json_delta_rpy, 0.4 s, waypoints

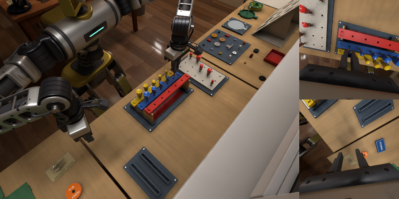R 340 -300 1023, 0 0 -100, 90 -44 0, 40. L 395 155 964, 0 0 -100, -14 -99 0, 11. Base. Camera 635 -351 1527, -34 44 -83, 81 59 -2

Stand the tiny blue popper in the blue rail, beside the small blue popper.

{"right": {"position": {"x": -0.3, "y": 0.0, "z": -0.2}, "rotation": {"roll": 0.2, "pitch": 0.1, "yaw": -0.1}}, "left": {"position": {"x": -0.3, "y": -0.2, "z": -13.4}, "rotation": {"roll": -0.2, "pitch": -0.3, "yaw": 0.0}, "grip": 0.06}, "base": {"forward": 0.2, "left": 0.0, "turn_left": 0.0}}
